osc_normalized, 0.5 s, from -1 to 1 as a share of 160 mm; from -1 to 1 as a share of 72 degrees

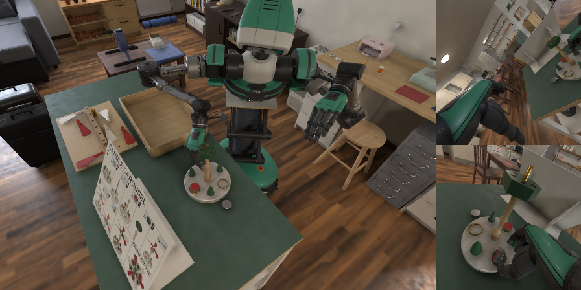R 509 -227 77, 10 20 -97, 93 -37 1, 32, tips 15 15 125, 15 79 126, 7 43 75, -10 40 66, -21 39 60. L 556 149 309, 42 -6 -90, -65 67 -35, 96, tips 15 12 123, 21 -106 124, 4 -106 125, -13 -107 122, -28 -104 102. Base. Camera 1109 -154 834, -67 -2 -74, -5 100 2

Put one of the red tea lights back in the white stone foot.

[0.006, 0.019, -0.027, 0.006, 0.002, -0.008, 0.34, 0.000, 0.000, 0.000, 0.000, 0.000, 0.000, 0.000, 0.000, 0.000, 0.000, 0.000, 0.000, 0.000, 0.000, 0.000, 0.000, 0.000, 0.000, 0.000, 0.000, 0.000, -1.00, 0.000, 0.000, 0.000, 0.000, 0.000, 0.000, 0.000, 0.000, 0.000, 0.000, 0.000, 0.000, 0.000, 0.000, 0.000, 0.000, 0.000, 0.000]
